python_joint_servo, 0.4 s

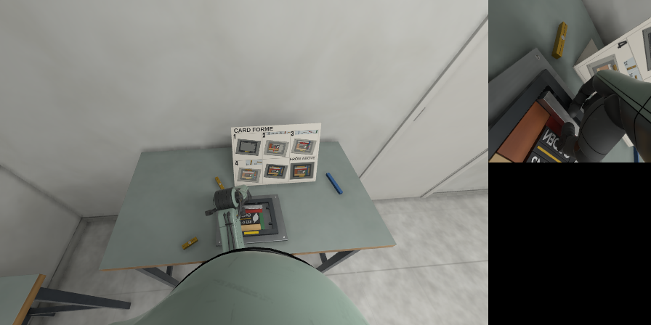R joints -21 -3 118 -21 -88 -4, 500 79 30, -6 -38 -92, 97 21 -15, 3, tips 23 39 129, 25 69 131, 8 54 76, -13 51 67. Torso joints 730. Base. Head 10 50. Camera 106 13 826, 63 11 -77, 17 -99 0
arm.servo_j([-0.364, -0.047, 2.058, -0.363, -1.534, -0.072])
arm.gripper.move(0.003)
arm.move_thumb(0.023, 0.039, 0.129)
arm.move_index(0.025, 0.069, 0.131)
arm.move_middle(0.008, 0.054, 0.076)
arm.move_ring(-0.013, 0.051, 0.067)
torso.move(0.730)
base.move(0.000, 0.000, 0.000)
head.move(0.169, 0.873)

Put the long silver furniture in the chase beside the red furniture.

arm.servo_j([-0.374, -0.055, 2.062, -0.367, -1.531, -0.062])
arm.gripper.move(0.000)
arm.move_thumb(0.025, 0.049, 0.124)
arm.move_index(0.025, 0.061, 0.128)
arm.move_middle(0.008, 0.053, 0.077)
arm.move_ring(-0.013, 0.051, 0.068)
